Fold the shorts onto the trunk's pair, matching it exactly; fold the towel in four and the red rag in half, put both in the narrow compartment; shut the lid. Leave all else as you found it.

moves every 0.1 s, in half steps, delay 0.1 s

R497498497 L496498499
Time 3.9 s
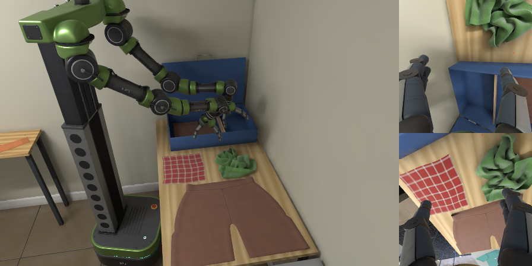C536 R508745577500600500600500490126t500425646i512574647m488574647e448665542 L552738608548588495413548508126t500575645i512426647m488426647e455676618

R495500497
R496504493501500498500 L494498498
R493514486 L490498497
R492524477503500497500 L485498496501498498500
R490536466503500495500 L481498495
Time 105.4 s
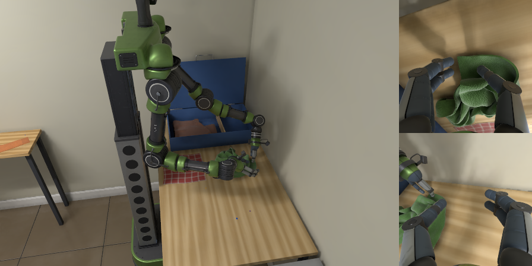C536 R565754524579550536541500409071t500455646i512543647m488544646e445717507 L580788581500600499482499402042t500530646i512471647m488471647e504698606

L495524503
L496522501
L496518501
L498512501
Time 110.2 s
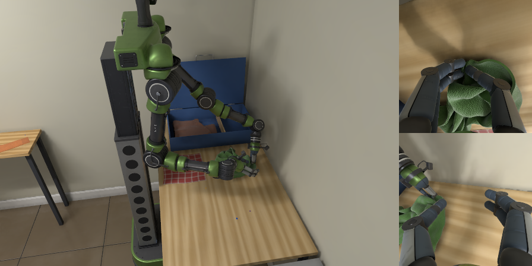C536 R565753524579550536541500409071t500455646i512543647m488544646e445717507 L579792578500600500482500402000t500508642i512491645m488490645e507695604

R498434501e502444501 L496434501e496448501
R498428501e502440501 L496428501e491448502
R498432501e502442501 L496430501e498444501
R498436501e502442501 L498434501e500440500
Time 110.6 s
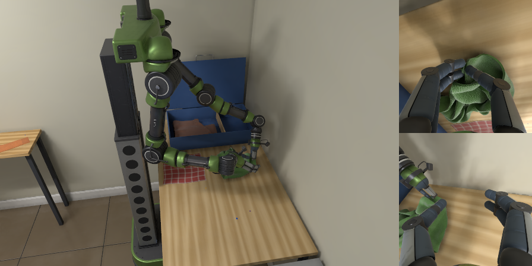C536 R565744524579550536541500409071t500455645i512543647m488544646e444709507 L579784578500600500482500402000t500508642i512491645m488490645e506688604

R498438499e502442501 L498436501e502440501
R498440499e502442501 L498438501e504438501
R498440499e502442501 L498438501e504438501
R498442501e502442499 L496440501e506436500
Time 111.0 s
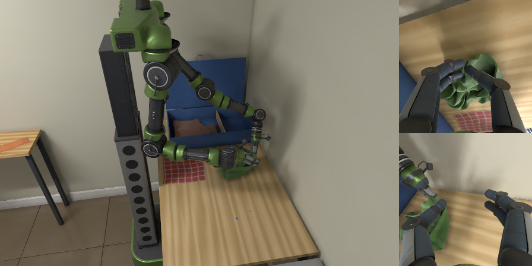C536 R565734524579550536541500409071t500455646i512543647m488544646e444700507 L579774578500600500482500402000t500508642i512491645m488490645e505679604

R498446501e502442499 L496444501e511432499
R498456501e504444499 L496456499e519426499
R498472501 L498472499
hold
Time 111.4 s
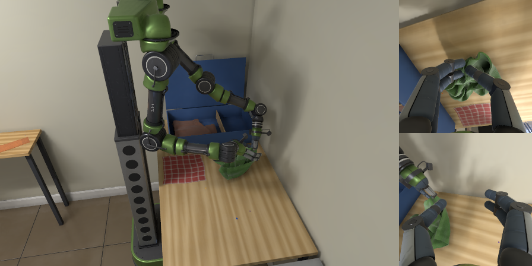C536 R565726524579550536541500409071t500455645i512543647m488544646e444690507 L579765578500600500482500402000t500508642i512491645m488490645e506669604

hold
hold
hold
hold
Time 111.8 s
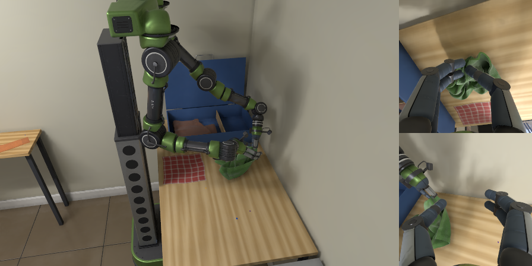C536 R565725524579550536541500409071t500455646i512543647m488544646e445688507 L579764578500600500482500402000t500508642i512491645m488490645e507666604

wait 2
R498498499 L496494501501502498500
L496492501501504496500
L496486501502506494500
L496480501503508490500
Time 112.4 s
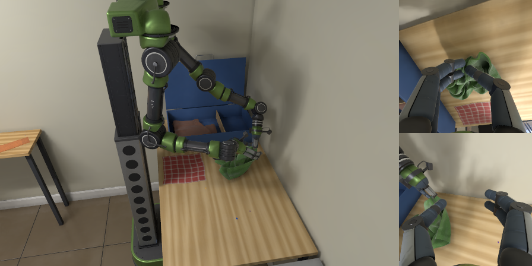C536 R565725524579550536541500409071t500455645i512543647m488544646e445688507 L579763578501600501481501402000t500508642i512491645m488490645e506667604

L494474500504512486500
L492468500507514483500
L490462499508518479500
L490458499510520478500
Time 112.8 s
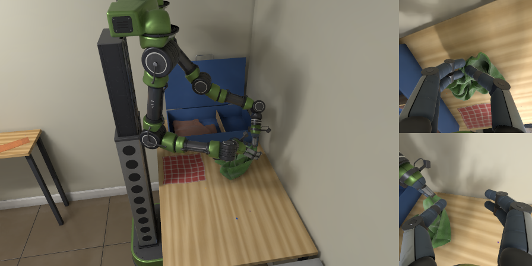C536 R565724524579550536541500409071t500455646i512543647m488544646e445688507 L579760578507600502476504403000t500508642i512491645m488490645e499672604

L490454499511522476500
L489450501511522476500
L489448501511524474500t500483491
L489446501511524474500
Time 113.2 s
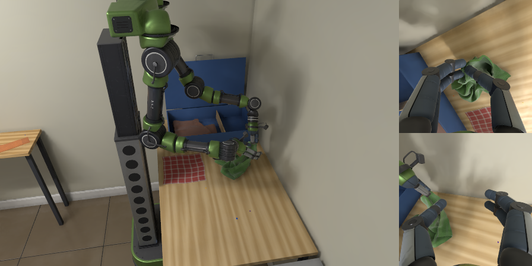C536 R565724524579550536541500409071t500455645i512543647m488544646e445688507 L578753578520598506466513407000t500507642i512492645m488491644e489678604

L491444502512524472500m500515493
L491444502512524472500t500483491
L492444500512524472500
L492446500513524474500
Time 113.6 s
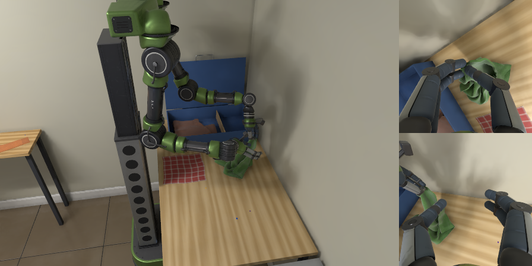C536 R565724524579550536541500409071t500455646i512543647m488544646e445688507 L577745578535593508457524413000t500507642i512493645m488491644e480683605

L494446500512524476500
L494448500514522479500t500483491i500514493m500516493
L495448503514520479500
L495450503515518481500
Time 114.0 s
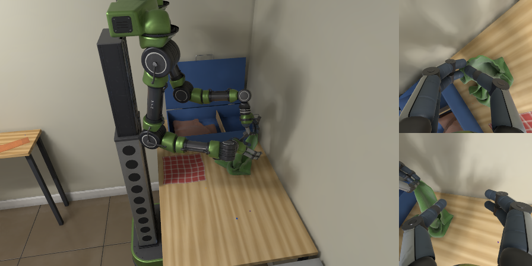C536 R565724524579550536541500409071t500455645i512543647m488544646e445688507 L576736578549587509450536421000t500506642i512493644m488491644e473685605

L496450501517518482500
L496448501519518482500
L496448501522516481500
L496446501524516481500
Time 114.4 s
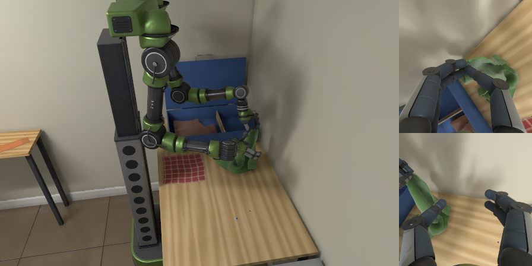C536 R565724524579550536541500409071t500455646i512543647m488544646e445688507 L576728578558581511447548430000t500506642i512493644m488491645e470686605

L496446501525516482500
L496446499527516482500
L496444499527514482500
L496444501527514482500
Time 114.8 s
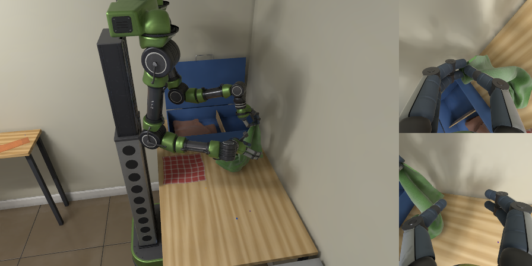C536 R565724524579550536541500409071t500455646i512543647m488544646e445688507 L576720578567572515447561442000t500506642i512493644m488491645e467687604

L496442501527514482500
L496442501527516482500
L496442501525516482500
L496444501524516481500
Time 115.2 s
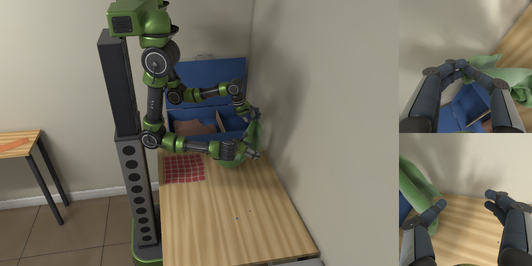C536 R565724524579550536541500409071t500455645i512543647m488544646e445688507 L576711579575563519449574456000t500506642i512493644m488491645e465687604

L496446501521516483500
L497446503519518484500
L497446503514518485500t500483491
L497446503512520485500
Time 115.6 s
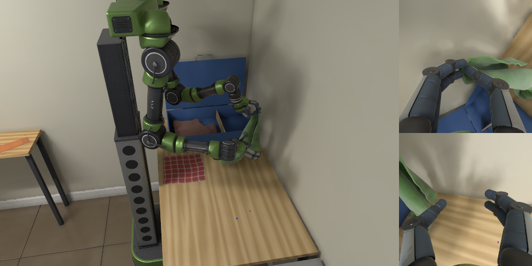C536 R565724524579550536541500409071t500455645i512543647m488544646e445688507 L576702579582553519453583470000t500505642i512493644m488491645e463687604

L497446503508520486500
L497446503508522486500i500515493m500516493
L497444505506522485500
L497444505506524485500
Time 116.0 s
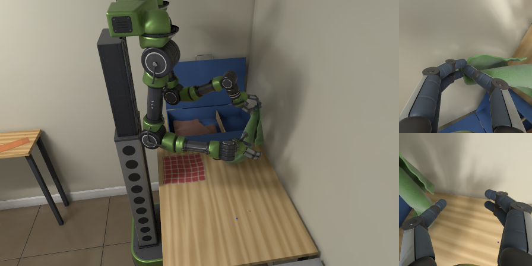C536 R565724524579550536541500409071t500455645i512543647m488544646e445688507 L576693579588546512457588480000t500505642i512493644m488491645e461688604

L497440505505526483500
L497438505505526483500
L498436506505526483500
L498438506505526483500
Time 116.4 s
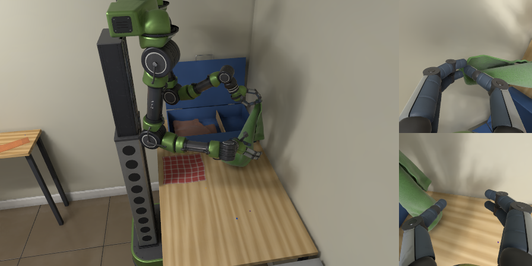C536 R565724524579550536541500409071t500455646i512543647m488544646e445688507 L576684579593538501463592488000t500505642i512494645m488492645e459688606

L498438506505528483500
L498440506505528481500
L498440506505526483500
L499444504505524483500
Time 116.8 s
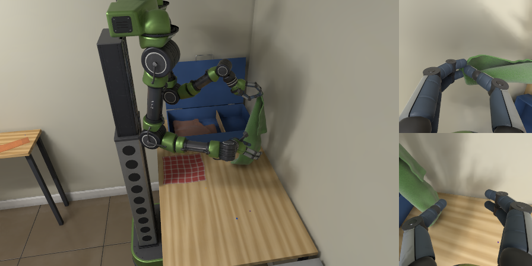C536 R565724524579550536541500409071t500455645i512543647m488544646e445688507 L576674580595529488470595495000t500505642i512494645m488492645e459688607

L499446504504522485500
L501450504504522485500
L501454504504520485500
L499458504504518486500
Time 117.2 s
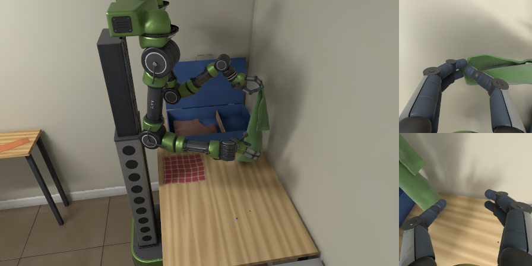C536 R565724524579550536541500409071t500455645i512543647m488544646e445688507 L577666580595521476478598501000t500505642i512494645m488492645e460688608

L499464504503516488500
L497468503503512490500
L499476502502510494500
L498484501501506496500
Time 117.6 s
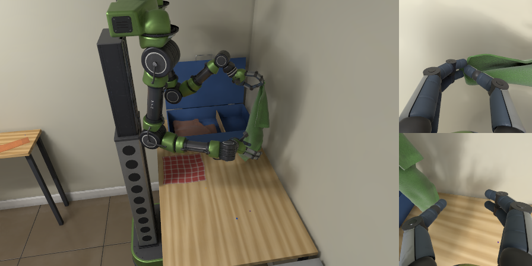C536 R565724524579550536541500409071t500455645i512543647m488544646e445688507 L577660581593515468485599504000t500505642i512494644m488492645e461688608

hold
L498496501501502498500
hold
hold
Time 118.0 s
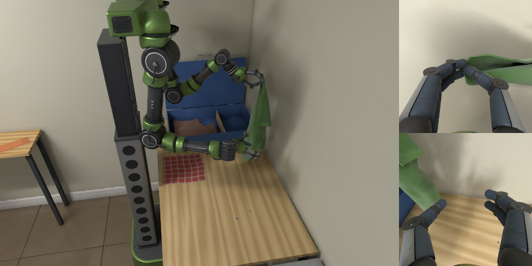C536 R565724524579550536541500409071t500455646i512543647m488544646e445688507 L577658581593514466487599505000t500505642i512494644m488492645e462688609

hold
hold
hold
hold
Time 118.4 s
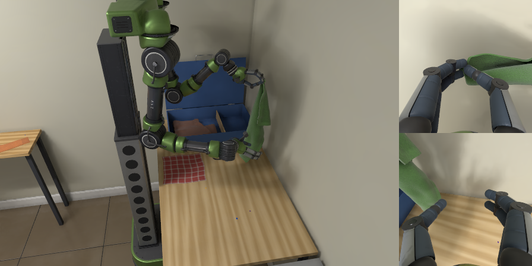C536 R565724524579550536541500409071t500455646i512543647m488544646e445688507 L577658581593514465487599505000t500505642i512494644m488492645e462688609

hold
hold
hold
hold
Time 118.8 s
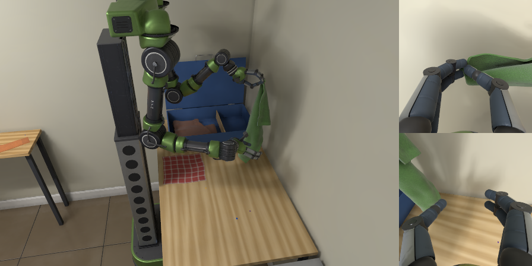C536 R565724524579550536541500409071t500455646i512543647m488544646e445688507 L577658581593514465487599505000t500505642i512494644m488492645e462688609

hold
hold
hold
hold
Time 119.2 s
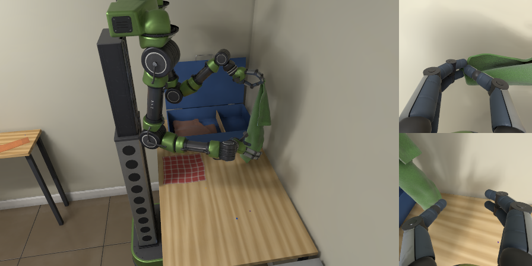C536 R565724524579550536541500409071t500455646i512543647m488544646e445688507 L577658581593514465487599505000t500505642i512494644m488492645e462688609

hold
hold
hold
hold
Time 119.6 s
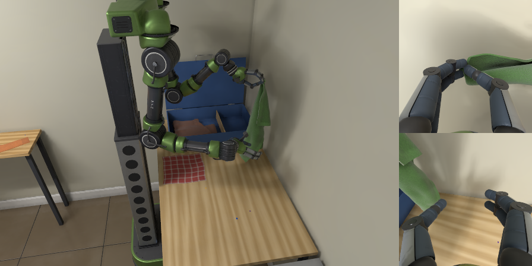C536 R565724524579550536541500409071t500455645i512543647m488544646e445688507 L577658581593514465487599505000t500505642i512494644m488492645e462688609

hold
hold
hold
hold
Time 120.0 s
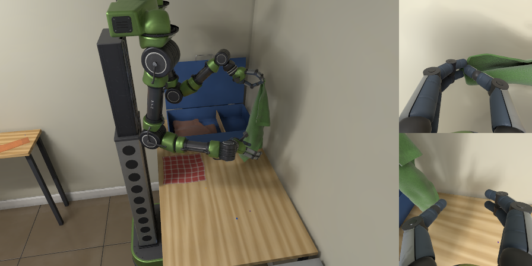C536 R565724524579550536541500409071t500455645i512543647m488544646e445688507 L577658581593514465487599505000t500505642i512494644m488492645e462688609

hold
hold
hold
hold
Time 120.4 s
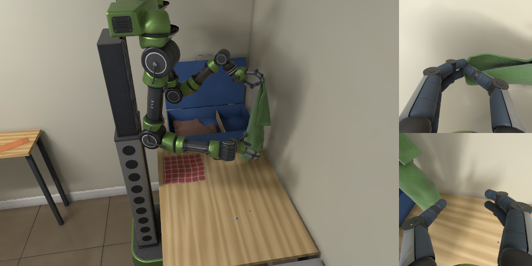C536 R565724524579550536541500409071t500455646i512543647m488544646e445688507 L577658581593514465487599505000t500505642i512494644m488492645e462688609

hold
hold
hold
hold
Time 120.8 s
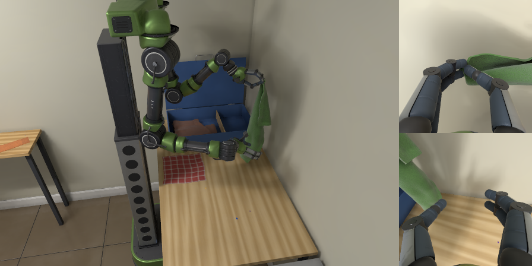C536 R565724524579550536541500409071t500455645i512543647m488544646e445688507 L577658581593514465487599505000t500505642i512494644m488492645e462688609

hold
hold
hold
hold
